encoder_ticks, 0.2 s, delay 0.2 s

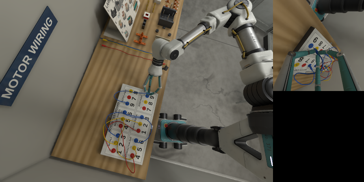R joints 81 85 -95 124 117 -55 -63, 408 -245 104, 1 65 -76, 1 76 65, 10, tips 0 -20 200, 7 1 197, -7 0 196. Torso joints 427. Base. Camera 565 -60 847, -10 -25 -96, -99 -7 12
2971,3012,966,3462,3377,1422,1327,10,0,-20,200,7,1,197,-7,0,196,427,0,0,2048

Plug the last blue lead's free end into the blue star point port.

2963,3009,962,3457,3376,1428,1320,9,0,-20,200,-6,0,192,7,-1,191,427,0,0,2048
